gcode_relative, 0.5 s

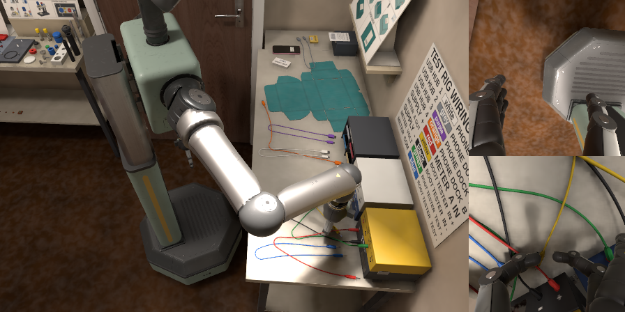R 437 -515 844, 13 3 -99, 80 59 12, 16, tips 0 -18 129, 23 102 129, 0 16 131, -23 103 129. L 98 254 470, 0 0 -100, 0 -100 0, 126, tips 0 76 145, 23 -74 147, 0 -74 147, -23 -74 147. Base. Camera -42 -901 1891, 21 58 -79, 93 -36 -2

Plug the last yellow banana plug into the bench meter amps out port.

T1 G91 G1 X-0.3 Y-1.3 Z-23.2 A-0.1 B0.2 C-0.1 S16.4
T2 G91 G1 X-0.3 Y0.0 Z0.1
